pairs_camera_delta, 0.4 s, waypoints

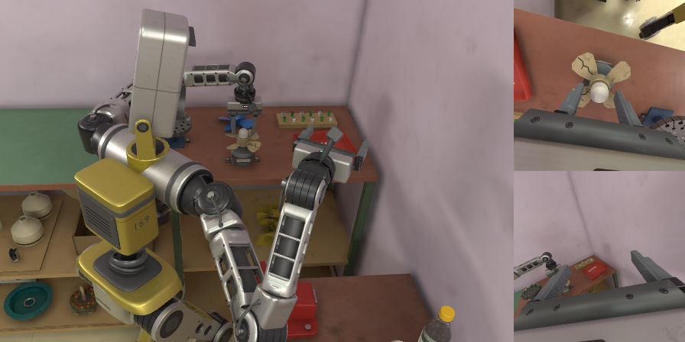R 169 -68 1021, 40 -49 78, 91 29 -29, 110. L -45 -136 1627, -5 80 60, -100 1 -9, 56. Base. Camera 1006, 5 -79 -61

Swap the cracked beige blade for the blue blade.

R: position x=+0 y=+0 z=+0 | L: position x=-1 y=+4 z=+3 rotation rx=+0.0 ry=+0.2 rz=-0.3 grip=-35 | base forward=+0 left=+0 turn_left=+0.0
